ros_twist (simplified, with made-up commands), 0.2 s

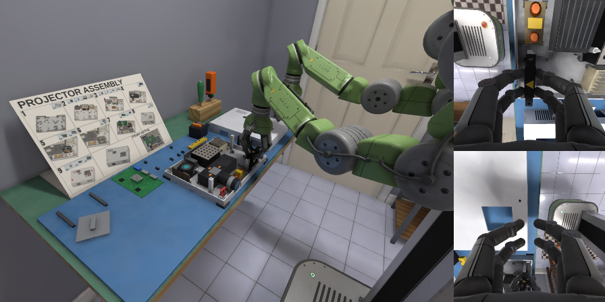R 471 -258 129, 1 0 -100, -100 -4 -1, 14, tips 18 -15 146, 18 15 146, -18 16 146, -18 -15 146. L 485 -24 72, 2 0 -100, 100 2 2, 13, tips 19 15 146, 18 -14 146, -18 -14 146, -18 15 146. Base. Camera 213 622 506, 43 -73 -53, -84 -54 6

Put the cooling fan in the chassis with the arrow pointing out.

right_twist: {linear: {x: 0.000, y: 0.000, z: 0.000}, angular: {x: 0.00, y: 0.00, z: 0.00}}
right_gripper: {position: 0.014}
right_thumb: {thumb_x: 0.000, thumb_y: 0.000, thumb_z: 0.000}
right_index: {index_x: 0.000, index_y: 0.000, index_z: 0.000}
right_middle: {middle_x: 0.000, middle_y: 0.000, middle_z: 0.000}
right_ring: {ring_x: 0.000, ring_y: 0.000, ring_z: 0.000}
left_twist: {linear: {x: 0.000, y: 0.000, z: -0.005}, angular: {x: 0.00, y: 0.00, z: 0.00}}
left_gripper: {position: 0.000}
left_thumb: {thumb_x: 0.000, thumb_y: 0.025, thumb_z: 0.014}
left_index: {index_x: 0.000, index_y: -0.036, index_z: 0.020}
left_middle: {middle_x: 0.000, middle_y: -0.037, middle_z: 0.020}
left_ring: {ring_x: 0.000, ring_y: 0.037, ring_z: 0.018}
cmd_vel: {linear: {x: 0.000, y: 0.000}, angular: {z: 0.00}}
